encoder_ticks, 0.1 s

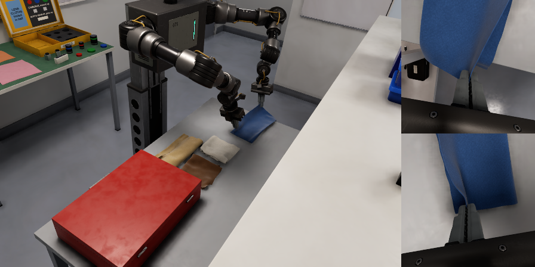R joints 88 4 -123 101 -37 -18 87, 460 33 56, 14 35 -93, 99 2 16, 2. L joints 89 46 -123 115 -51 -21 -115, 459 305 54, 17 -7 -98, -99 -6 -16, 2. Torso joints 794. Base. Camera 1027 -1113 941, -45 66 -60, 80 60 7
3048,2098,648,3200,1629,1848,3043,2,3060,2575,649,3352,1469,1812,740,2,794,0,0,2048

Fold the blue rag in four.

3031,2095,642,3195,1635,1828,3036,2,3041,2576,647,3346,1486,1793,727,0,794,0,0,2048
